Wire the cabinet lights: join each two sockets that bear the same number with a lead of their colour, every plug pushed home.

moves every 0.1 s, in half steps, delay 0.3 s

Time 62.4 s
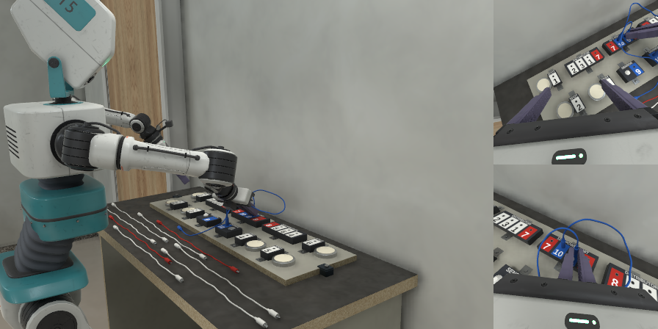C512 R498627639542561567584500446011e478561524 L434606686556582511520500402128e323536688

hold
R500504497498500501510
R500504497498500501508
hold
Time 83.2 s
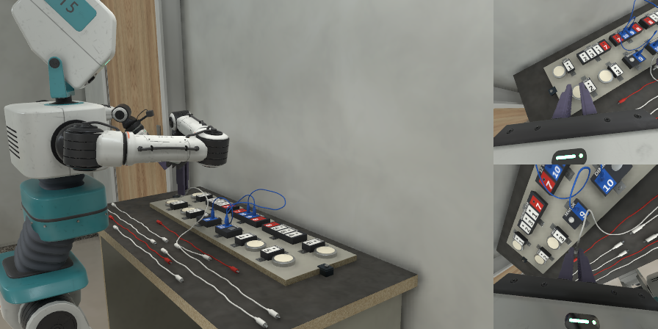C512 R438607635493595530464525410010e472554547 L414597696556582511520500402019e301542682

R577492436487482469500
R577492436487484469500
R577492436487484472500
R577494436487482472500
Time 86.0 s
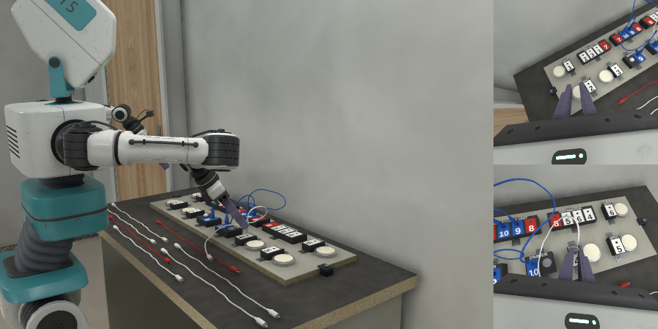C512 R492623591556582512521500402010e480550514 L414597696556582511520500402019e301541682

hold
hold
hold
R500506500
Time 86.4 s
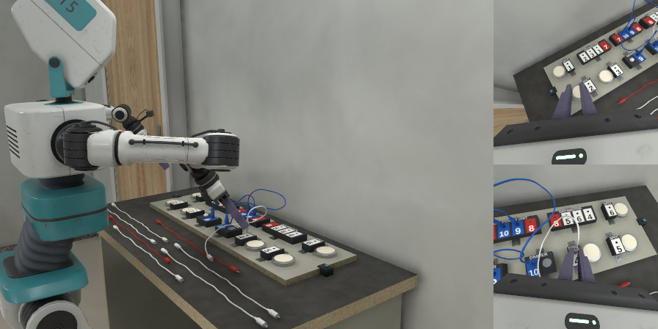C512 R492623591556582512521500402010e480550514 L414597696556582511520500402019e301541682

R500514500
R500518500
R500520500
R497522500
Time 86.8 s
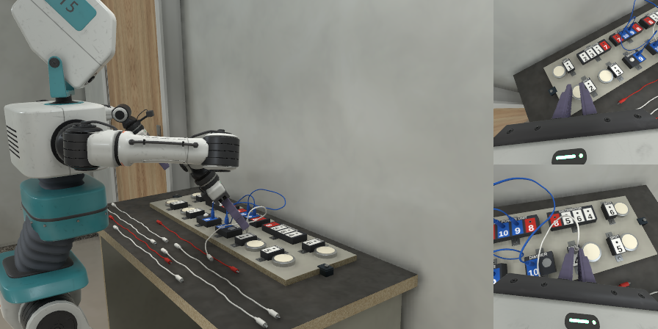C512 R492624591556582512521500402010e480550515 L414597696556582511520500402019e301541682

R496528498
R494534500e500508503
R493536498
R493534498
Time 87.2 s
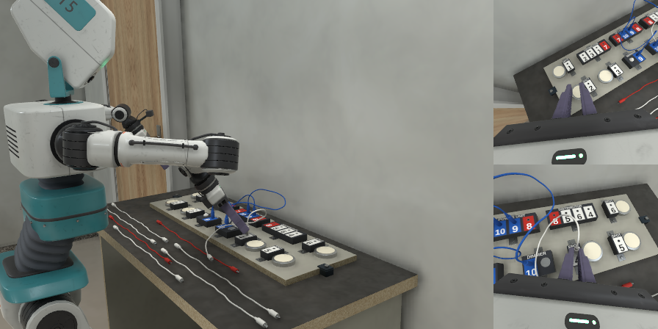C512 R492626591557581513521500402010e480552515 L414597696557582511520500402019e301541682

R494530500
R497516500
R500500500
R501498502
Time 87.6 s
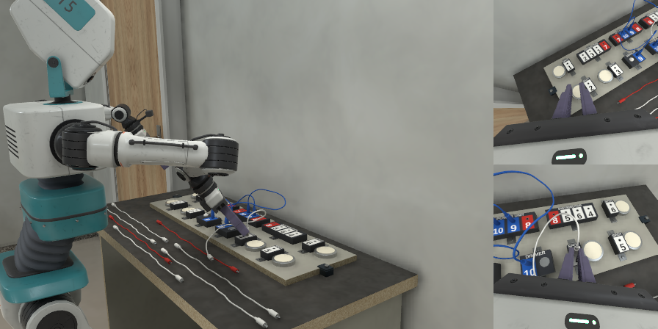C512 R492628591559579513521500402010e480553516 L414597696557582511520500402019e301541682

R501498502
hold
hold
hold
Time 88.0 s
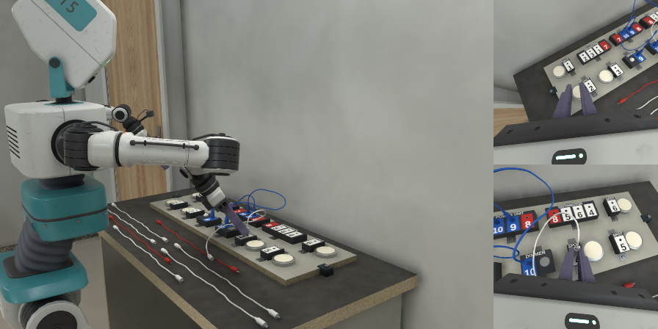C512 R492628591556582512521500402010e480552515 L414598696556582511520500402019e301541682

R501498502502500499510
R501498502502500499509
hold
hold
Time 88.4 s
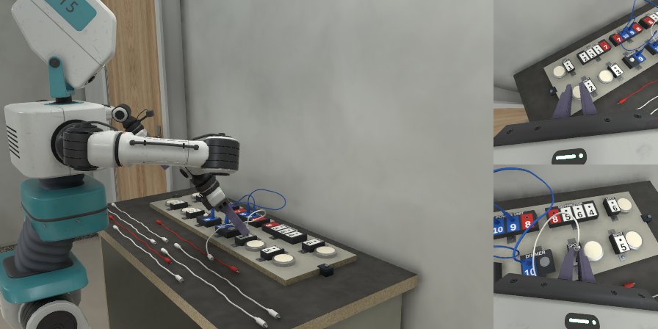C512 R492628591556582512521500402010e480552515 L414597696556582511520500402019e301541682

hold
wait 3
R482474494
R464448491498498501500
R464448491490492506500
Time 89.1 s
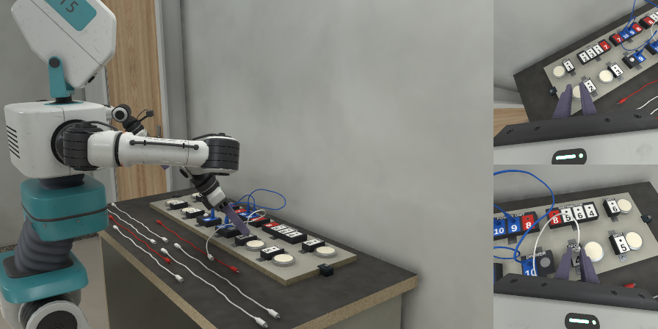C512 R492628591556582513521501402019e480552515 L414597696556582511520500402019e301541682

R475462495481484511500e502462509
R482472497476480512500
R483476496475478513500
R485478494475478513500
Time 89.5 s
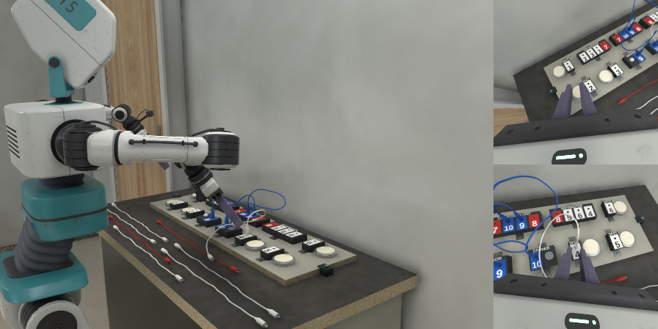C512 R486619590554583512524498403019e480549515 L414597696556582511520500402019e301541682

R485480494473478512500
R484480493473478512500
R482480494475478513500
R484480493475478513500
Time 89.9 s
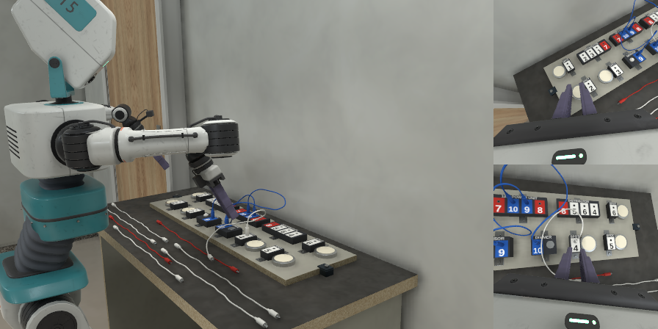C512 R483614589546589505538486409019e480542517 L414597696556582511520500402019e301542682

R484482490473478515500
R483484489475478513500
R481486487475478513500
R481488484473478512500e493482526
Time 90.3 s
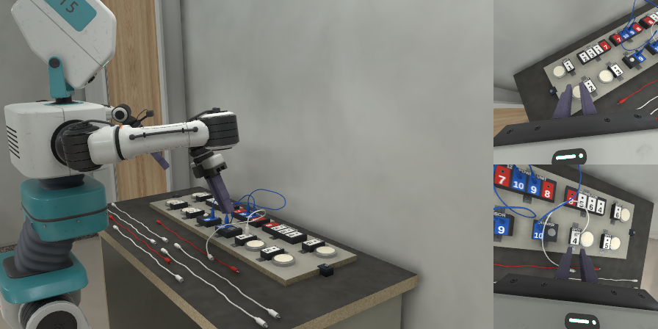C512 R479609587536593493557472423019e480538522 L414597696556582511520500402019e301542682

R483490483473478512500e492474525
R483496480475478513500e491472523
R483502480475478513500e491476523
R488506479475478513500e489478527
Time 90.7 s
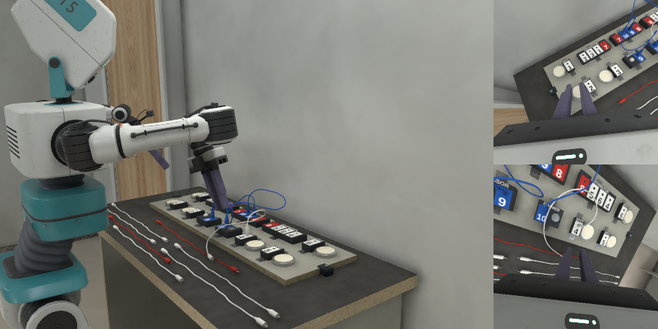C512 R475606584529594480572465440019e478535527 L414597696556582511520500402019e301541682

R489510478475478513500e488478529
R489514478475478513500e488482529
R490516479475478513500e489494530
R492518481473478512500e489500533
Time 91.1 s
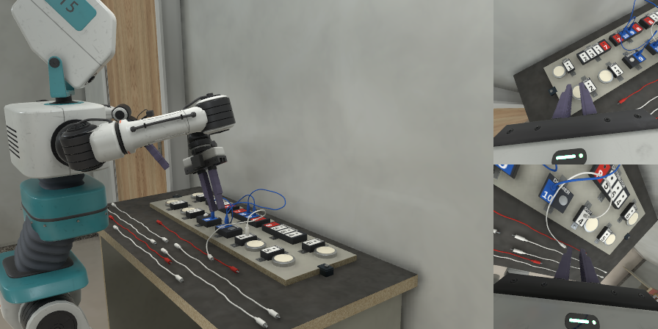C512 R472606580524591466584463461019e476530532 L414597696556582511520500402019e301541682

R493520482473478512500e487500537
R494520484475478513500e487506537
R493522485475478513500
R494524487475478513500
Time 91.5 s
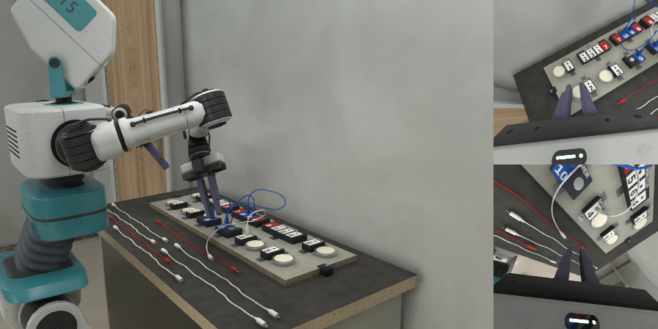C512 R470609576523586454592465480019e474528539 L414598696556582511520500402019e301541682

R497526490476478512500
R495526491476478512500
R496528493475476513500
R498528494475476513500
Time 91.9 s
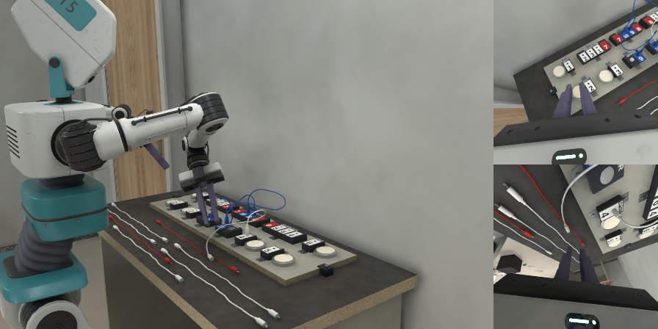C512 R468614572523577440597474505019e471531547 L414597696556582511520500402019e301541682

R498528494475478513500
R497530497475478511500
R499532498478480511500
R500528500485488507500
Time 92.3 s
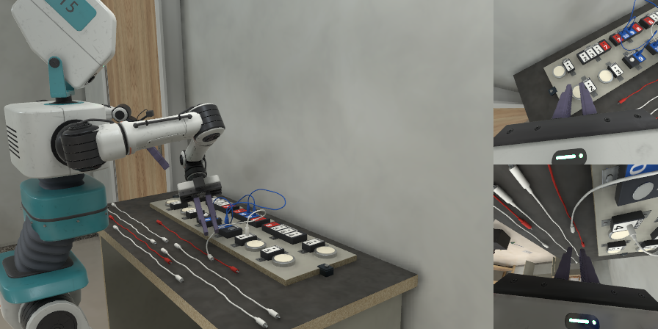C512 R467620570528567431596487526019e468539554 L414597696556582511520500402019e301541682

R500522500
R500514500500498500500
hold
hold
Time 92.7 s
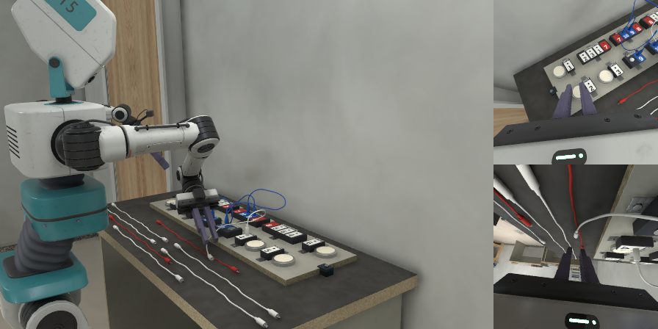C512 R467626570532558425592499539019e464547561 L414597696556582511520500402019e301541682

hold
hold
R496520498503500500500
R493540498
R496540498e492520506
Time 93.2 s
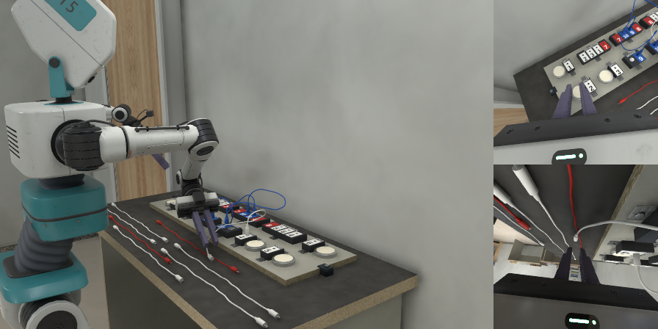C512 R467629570533557425592500540019e463548561 L414597696556582511520500402019e301541682

R499528498
R500516500
hold
hold
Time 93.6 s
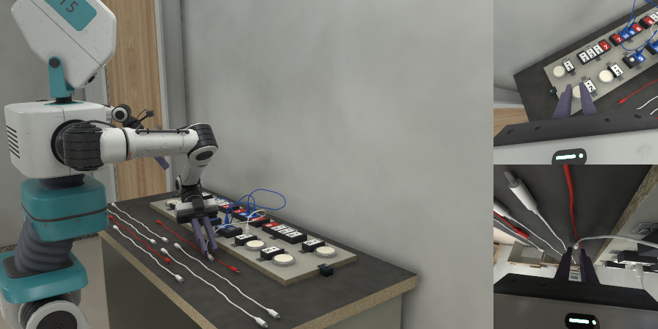C512 R466635569533558425592500540019e463552562 L414597696556582511520500402019e301541682

R500500500500500500481
hold
hold
hold
hold
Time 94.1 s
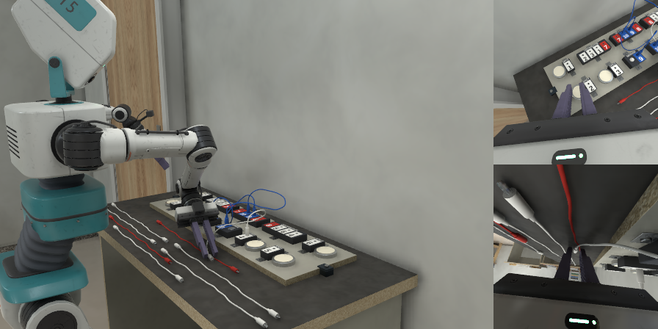C512 R466637570533558425592500540019e462553562 L414597696556582511520500402019e301541682

hold
hold
hold
R500470500506502500500
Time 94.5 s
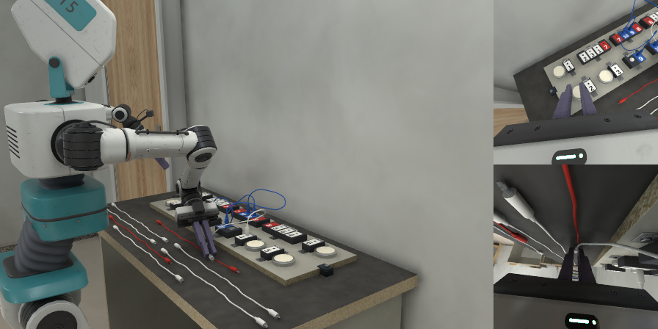C512 R466637569533558425592500540011e462553562 L414597696556582511520500402019e301541682

R504440502513506500500
R511432504523512499500
R517438504529516497500
R528444508531516497500e531434437
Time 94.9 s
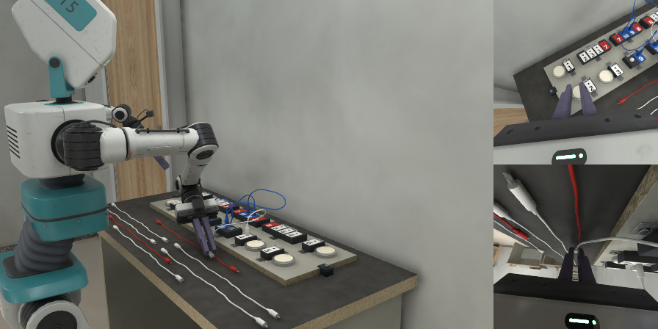C512 R466632570532560427592498539011e463551561 L414598696556582511520500402019e301541682

R533450511533516499500
R540456513533518499500
R547462515534518497500
R551468517534516497500
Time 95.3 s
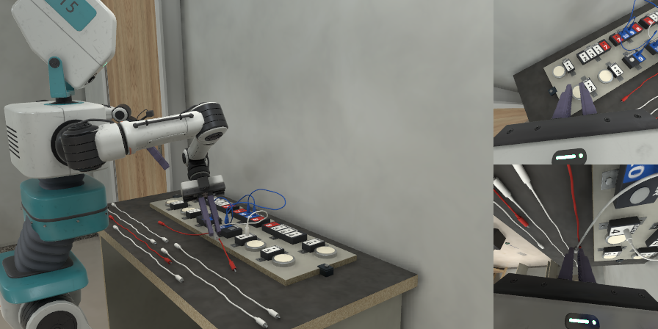C512 R471619571526575439595489528011e471536549 L414598696556582511520500402019e301541682

R552472519534516497500
R554478517533516496500
R555482519533516496500e508488441
R555486519534516497500e506492442
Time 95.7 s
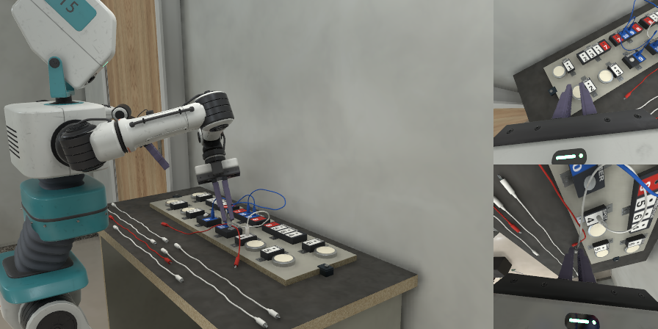C512 R481611575520588457598483511011e476529534 L414597696556582511520500402019e301541682

R558488519534516497500
R558490519534516497500
R558490519534516497500
R556490520535516494500
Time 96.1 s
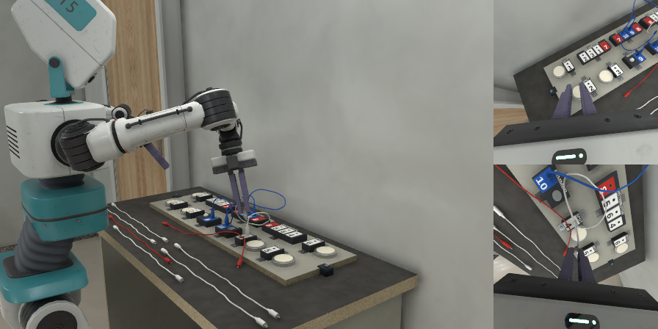C512 R493608579518596479598480494011e478526521 L414597696557582511520500402019e301541682

R556492520535516494500
R555496519534516497500
R558496519534516497500e498516457
R558500519534516497500e498516463
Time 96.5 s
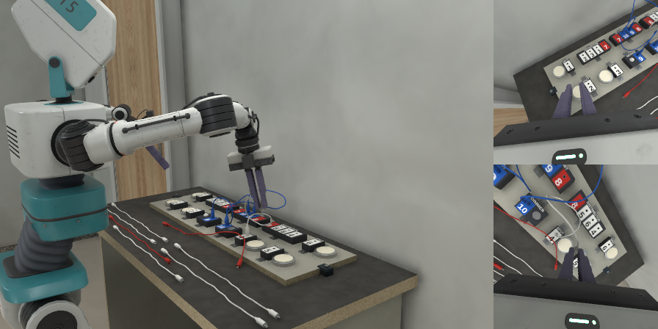C512 R506605583519598502596482477011e479529510 L414597696556582511520500402019e301541682

R557506518534516497500e499522467
R555514519536516496500
R552520519536516496500
R544534515534516497500
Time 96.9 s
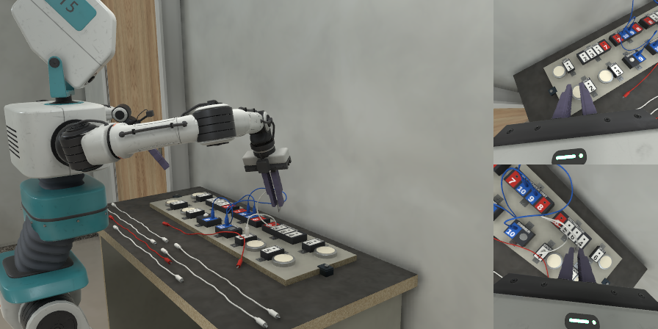C512 R517605587522595522592487463011e479533501 L414597696556582511520500402019e301541682

R533546511533516496500
R518560506522510498500
R505564503509504498500
R501546502
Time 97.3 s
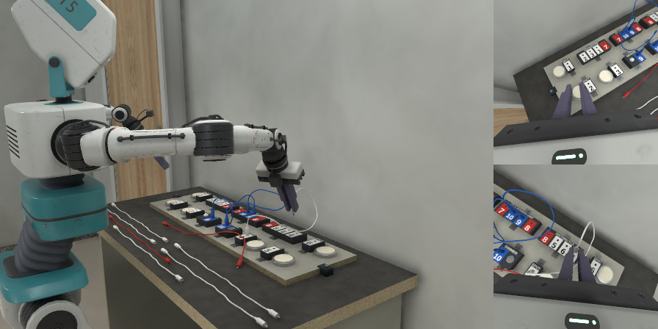C512 R529611591528585545586499449011e478540495 L414597696556582511520500402019e301541682

R500524500500500500500
hold
hold
hold
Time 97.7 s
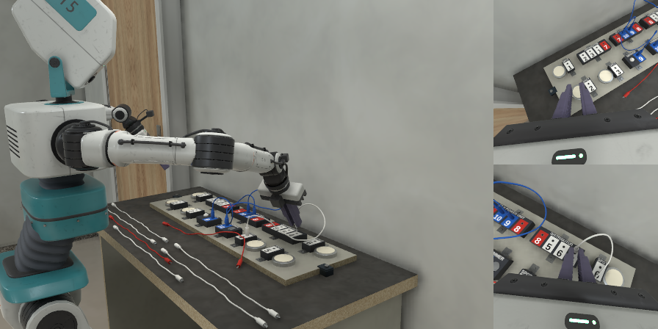C512 R531622592531581550584501446011e478547493 L414598696556582511520500402019e301541682

hold
hold
hold
hold
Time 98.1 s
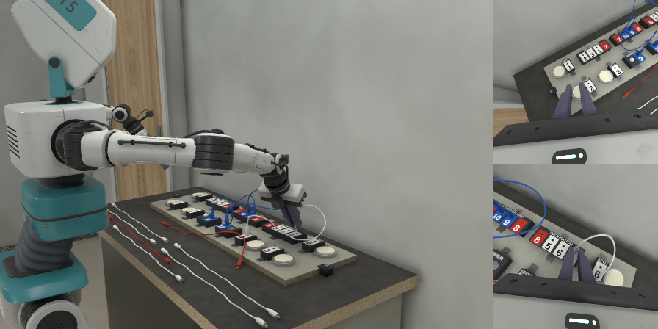C512 R531623592531581550584501446011e478547493 L414597696556582511520500402019e301541682

hold
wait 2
R498508501e500496500
R496514501e501498504
R497518500
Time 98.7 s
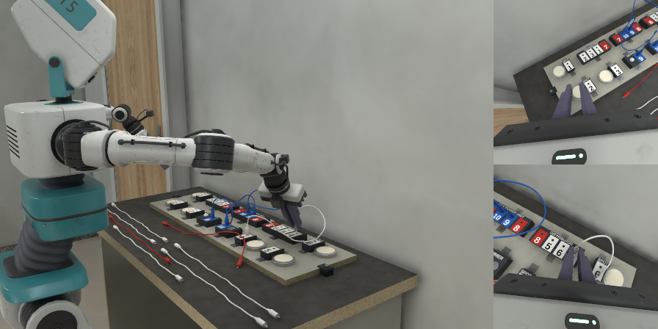C512 R531623592531581550584501446011e478547493 L414597696556582511520500402019e301541682

R499520498
R499524498
R497528497
R496534495
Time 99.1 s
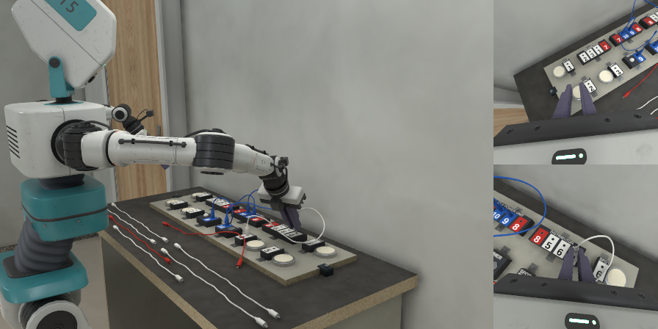C512 R530625592531581550584501446011e478547494 L414597696556582511520500402019e301541682

R495536494
R494536492
R495532494
R496520495
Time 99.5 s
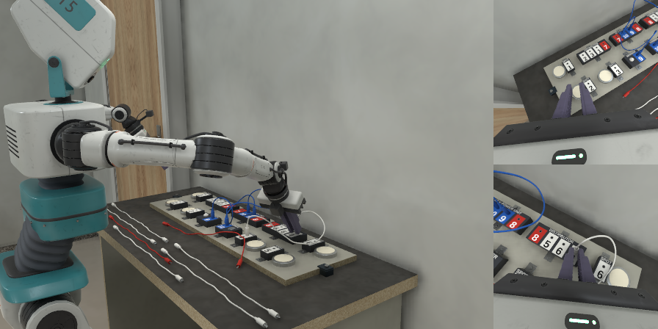C512 R530627592532580551584501446011e478549494 L414597696557582511520500402019e301541682

R499506498
R497504500
hold
hold
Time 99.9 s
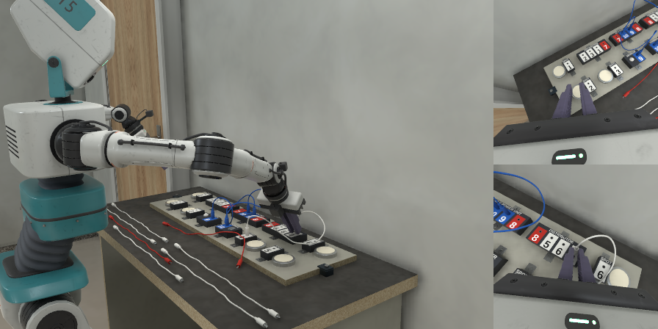C512 R530627592532579552584501446011e478549494 L414597696557582511520500402019e301541682

hold
R499504498498500501510
R499504498498500501508
hold
hold
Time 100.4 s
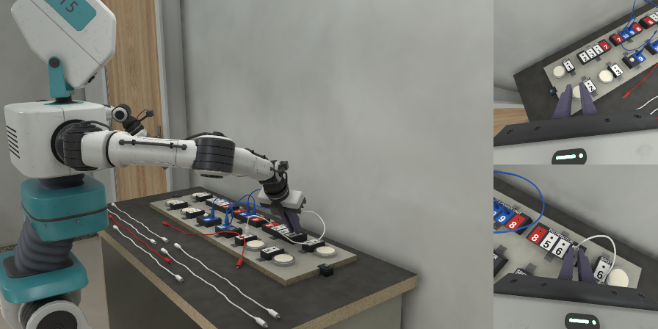C512 R530627592531581550584501446011e478549494 L414597696556582511520500402019e301541682

hold
hold
hold
hold
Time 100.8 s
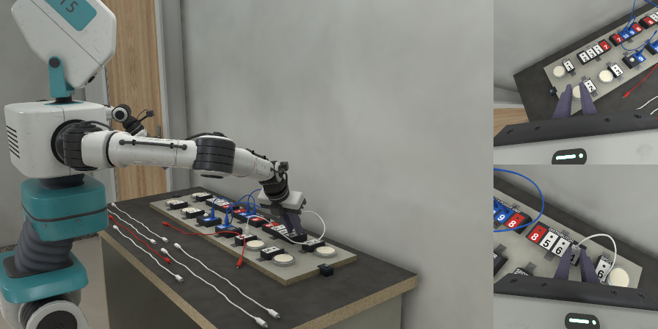C512 R530628592531581550584501446019e478549494 L414597696556582511520500402019e301541682

R490472485
R479444468498500501500
R477436460488498505500e490462469 Le500500500
R475444461475494511500
R472448464468492514500
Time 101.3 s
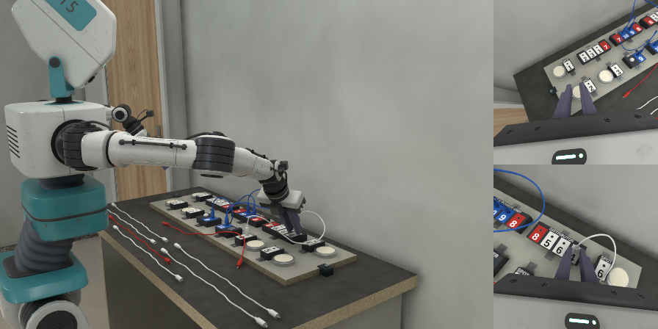C512 R529626591531581550584501446019e478548493 L414598696556582511520500402019e301541682

R468450465466492516500
R463456463466492516500
R461462463466492516500
R457470461466492516500
